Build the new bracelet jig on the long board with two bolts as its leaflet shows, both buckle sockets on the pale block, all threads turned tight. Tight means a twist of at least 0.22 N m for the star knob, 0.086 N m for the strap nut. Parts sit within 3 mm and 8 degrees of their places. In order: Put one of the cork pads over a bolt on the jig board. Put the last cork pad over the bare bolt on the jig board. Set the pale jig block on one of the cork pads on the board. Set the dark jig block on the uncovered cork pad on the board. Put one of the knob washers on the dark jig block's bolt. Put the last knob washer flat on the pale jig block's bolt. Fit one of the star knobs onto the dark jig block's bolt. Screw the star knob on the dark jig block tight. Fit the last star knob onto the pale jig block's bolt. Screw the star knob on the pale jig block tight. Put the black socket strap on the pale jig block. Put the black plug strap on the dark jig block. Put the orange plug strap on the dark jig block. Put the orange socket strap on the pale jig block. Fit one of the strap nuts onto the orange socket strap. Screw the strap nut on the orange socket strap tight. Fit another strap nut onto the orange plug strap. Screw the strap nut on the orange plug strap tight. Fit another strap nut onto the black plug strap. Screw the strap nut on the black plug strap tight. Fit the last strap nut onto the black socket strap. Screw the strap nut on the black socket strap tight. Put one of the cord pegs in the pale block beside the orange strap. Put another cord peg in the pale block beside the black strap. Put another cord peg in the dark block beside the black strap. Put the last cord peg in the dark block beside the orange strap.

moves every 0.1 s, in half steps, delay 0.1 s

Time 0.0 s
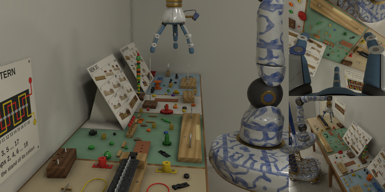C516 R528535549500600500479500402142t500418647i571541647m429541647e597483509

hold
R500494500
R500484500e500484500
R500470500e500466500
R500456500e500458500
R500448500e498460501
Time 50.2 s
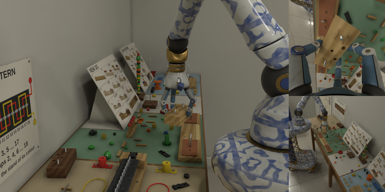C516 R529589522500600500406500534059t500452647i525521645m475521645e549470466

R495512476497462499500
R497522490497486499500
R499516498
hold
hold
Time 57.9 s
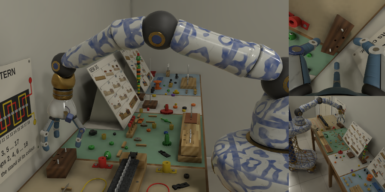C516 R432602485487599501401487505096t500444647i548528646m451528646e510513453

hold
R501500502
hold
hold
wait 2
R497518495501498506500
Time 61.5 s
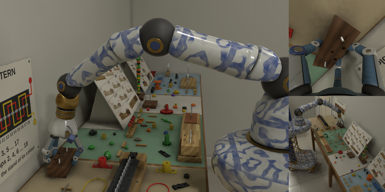C516 R430615484479598501402479504061t500451647i526520645m474520645e509516453

R501462502
R504442503
R511430510e516458492
R538442537
R565464566500502500500
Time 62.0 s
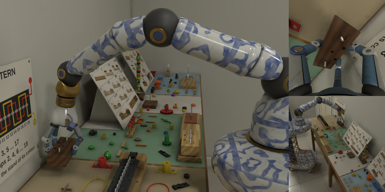C516 R432602486478598501402478503061t500451647i526521645m474521644e513506453

R579480582499504498500
R580488584
R580490584499502498500
R582488583500504500500
R580488584
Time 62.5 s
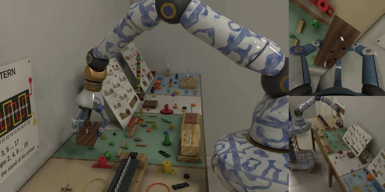C516 R454598508478598501403478506061t500451647i526521645m474521644e523493465

R582490583501502497500e528480540
R580490584501502497500e525484539
R579488582499504498500
R579490582499504498500
R580490584
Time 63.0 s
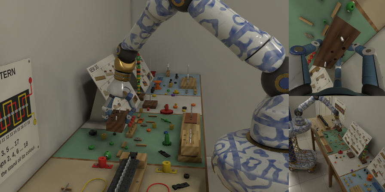C516 R477595531479598502403479509061t500451647i526521645m474521644e531488478

R580488584500502500500
R582488583500504500500
R582490583502504499500
R579490582
R579490582499504498500e526514545
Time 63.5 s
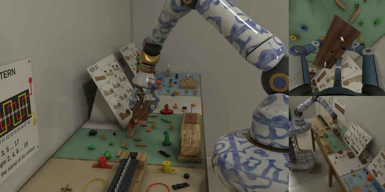C516 R499592555479598503403479511061t500451647i526521645m474521644e541488491

R579488582e526518545
R580490584502502499500e532520549
R580490584503504501500e535522550
R580490584e536528552
R578490580500502500500
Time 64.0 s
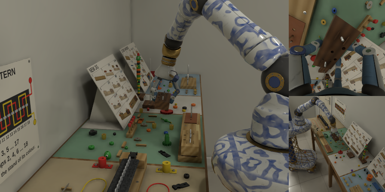C516 R522590578479598503403479514061t500451647i526521645m474521644e550495505

R569492571500502500500
R559496558
R534510535502502499500
R511520513
R501512502
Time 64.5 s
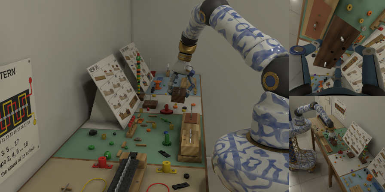C516 R537591593480598503403479516061t500451647i526521645m474521644e557502514

hold
R499498498
hold
hold
hold
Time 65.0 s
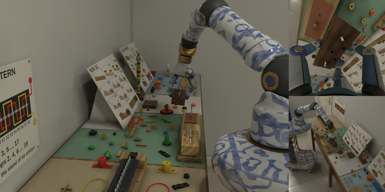C516 R536592592480598504403479516061t500451647i526521645m474521644e557502514

hold
R518504491498500496500
R535510481498500492500
R542510476498500492500
R542510476497500490500
R539510479497500490500
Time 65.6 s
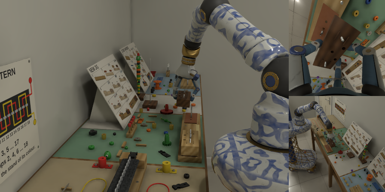C516 R544594588484599503403484516061t500451647i526521645m474521644e557499512

R532510483498498492500
R519510489
R506512495
R502512499
R500510500
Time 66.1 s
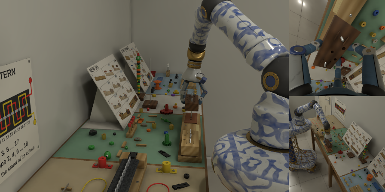C516 R550597585489599501402489515061t500451647i526521645m474521644e557498512

R500506500
hold
hold
hold
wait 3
R500514500
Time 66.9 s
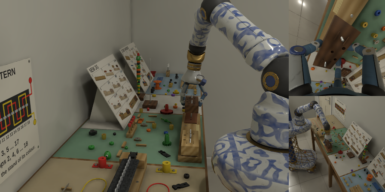C516 R550599585489599501402489515061t500451647i526521645m474521644e557499512

R499530498
R499538498
R500536500
R500528500e492518506
R500520500
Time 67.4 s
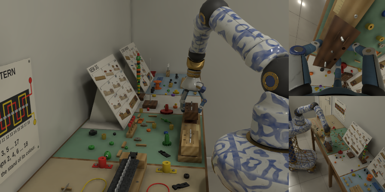C516 R550608585489599501402489515061t500451647i526521645m474521644e556504515

R500514500
R500510500
hold
hold
hold
hold
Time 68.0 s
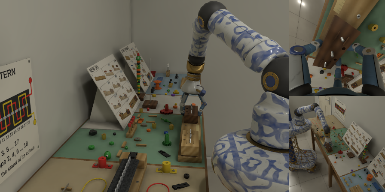C516 R550610585489599501402489515062t500450647i526522645m475522644e556505515

hold
R500502500t500509499i498495499m502496499
Rt500499500i500500501m501500500
Ri501500500m499500500
Rt500498500i502500500m498500500
Rt500498500i503501500m497501500
Rt500498500i503501500m496501500
Rt500494500i514505501m486505501
Rt500496500i515504502m485504502
Rt500499500m487503502
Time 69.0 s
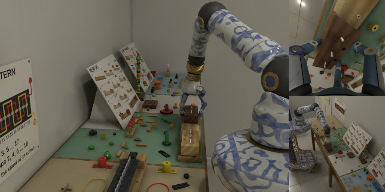C516 R550611585489599501402489515081t500444647i537525646m463525645e556505515

Rt500502500i507501501
Rt500504500i503500500m497500500
Rt500504500
hold
hold
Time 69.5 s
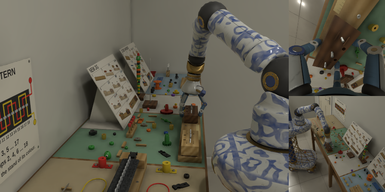C516 R550611585489599501402489515086t500448647i543526647m456526646e556505515

hold
R500484500
R500468500
R499456498
R500450500
R500456500
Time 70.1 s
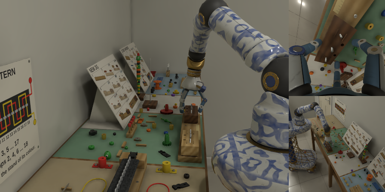C516 R549603585489599502402489515086t500449647i544526647m456526646e557500513

R500470500
R500486500
hold
hold
Ri501500500m499500500
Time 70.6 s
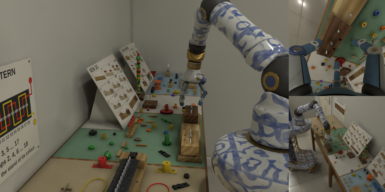C516 R549598585489599501402489515086t500449647i544526647m456526646e557498512

Rt500496501i505502501m496502501
R500498500t500486502i513507502m487507502
Rt500475501i521512501m480511501
Rt500475499i522513499m479512500
Ri516509498m484509498
Rt500492498
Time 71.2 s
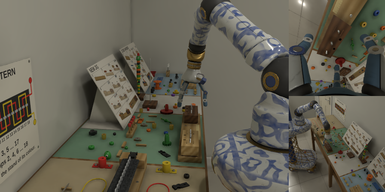C516 R549597585489599501402489515142t500421647i568540647m432539647e557498512

hold
Rt500499500
Rt500506500i497498500m502498500
R494498496t500514500i492495500m507495500
R488498494499502498500t500512500i490494500m510494500
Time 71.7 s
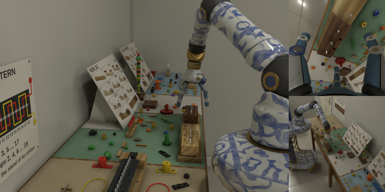C516 R549597585489599501402489515139t500424647i568539647m432539647e557498512

R485496492t500509500i491494500m510494500
R480496490500500496500t500506500i491495500m510495500
R474496488500498496500i490495500m510495500
R470496488500498496500t500504500i490495500m510495500
R465498488501494497500t500505500i491495500m510494500
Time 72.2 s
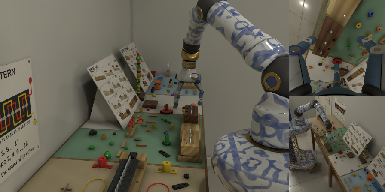C516 R543596582493600501401492515108t500436647i552531647m448530647e552498509

R463500487499492498500t500507500i491494500m510494500
R462504489499490498500t500508500i490494500m510494500
R463506491501488497500t500508500i490494499m510494497
R461508492501486497500t500508500i490494495m510494493
R461508492501486497500t500508499i490494490m510494489
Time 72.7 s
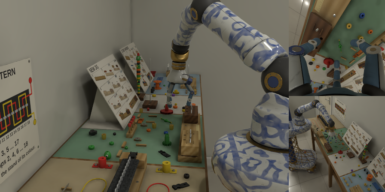C516 R532598579495600501400495505077t500447647i538522646m464521644e547499507

R461508492499486498500t500508500i489494487m511494489
R462508494500486500500t500510495i490494490m510494492
R463508493502486499500t500512491i490494495m509494496
R462508494501486497500t500512488i495497498m504498498e477516493
R461508492499486498500t500512490i496498499m504498499e478518495
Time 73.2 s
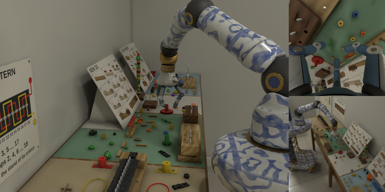C516 R522600578497600500400497491043t500464638i523513633m477513633e542503506

R461508492500486500500t500510494i497499500m502499500
R462508494502486499500t500507498
R462510494501486497500t500505499
R461508492499486498500t500495502i498498499m503498499
R461508492500486500500t500501498i493496496m507496496
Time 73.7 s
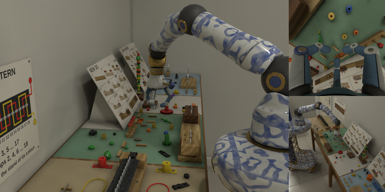C516 R511603576499600500403499477033t500474633i520512633m480512633e538509505

R464508495500486500500t500503500i500499500m500500501
R466508494500486500500i502501501m498501501
R471510494502488499500
R476514496502492499500
R483518497500494500500
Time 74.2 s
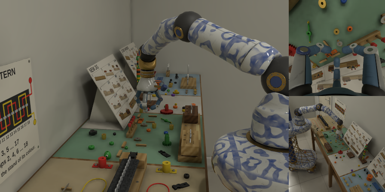C516 R502606574500600500406500466031t500477633i520511632m480511633e535514506

R493520499
R497520499
R500516500500500500500
R500514500
R500510500
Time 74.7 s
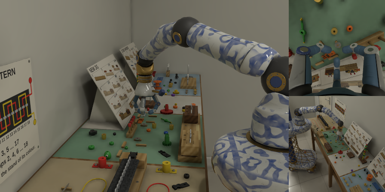C516 R501611574500600500406500465031t500477633i520512632m480512633e534517506

R500506500
R500504500
hold
hold
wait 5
R499510498500482500500
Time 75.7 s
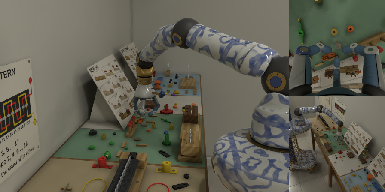C516 R501612574500600500406500465031t500477633i520512632m480512633e534518507

R497518499500462500500
R497522499500454500500
R497522499500454500500
R498522501500456500500
R496522500500460500500
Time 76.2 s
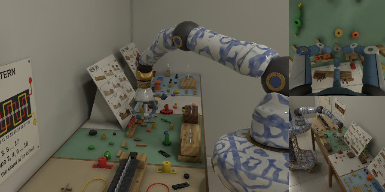C516 R500617574500600499425500434031t500477633i520512632m480512633e535522509

R497520499502474499500
R500518500
R502512499501498502500
hold
hold
